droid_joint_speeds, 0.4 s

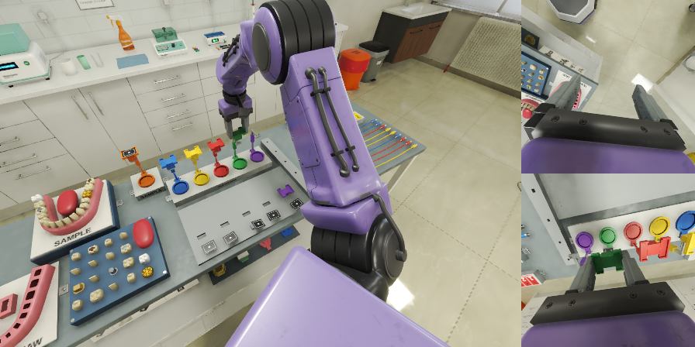R joints 142 18 -23 81 20 -65 10, 527 -496 185, 4 -1 -100, 38 93 0, 48. L joints 161 -17 -50 107 52 -89 -29, 380 448 343, 0 0 -100, 0 100 0, 94. Torso joints 826. Base. Head -53 48. Camera 98 -63 650, 40 -53 -75, -80 -61 0

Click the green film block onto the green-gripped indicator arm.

[-0.08, 0.03, 0.02, -0.04, 0.00, 0.01, -0.01, 0.63, 0.00, 0.00, 0.00, 0.00, 0.00, 0.00, 0.00, 0.00, 0.000, 0.000, 0.000, 0.000, 0.00, 0.00]
